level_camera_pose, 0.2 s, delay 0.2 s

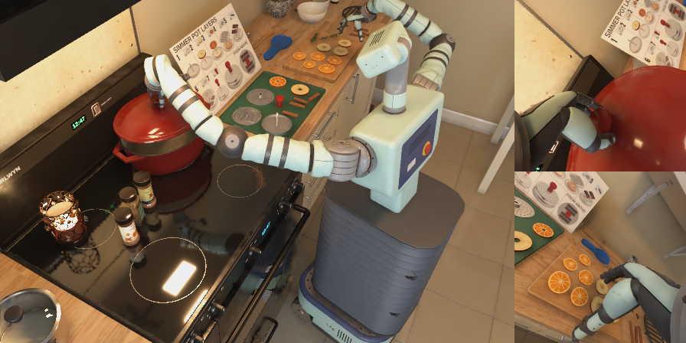R 389 904 1668, 0 100 0, -75 0 66, 81, tips 13 -10 103, 18 89 104, 3 90 105. L -312 863 1157, 0 100 0, 55 0 -84, 23, tips 13 -19 103, 20 -57 104, 3 -51 103. Base. Camera 1996, 0 71 70, 100 -1 0
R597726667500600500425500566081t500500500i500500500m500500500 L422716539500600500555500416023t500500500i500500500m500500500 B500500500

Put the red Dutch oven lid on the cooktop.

L423713539500600500555500416008t504466486i498517494m501514493
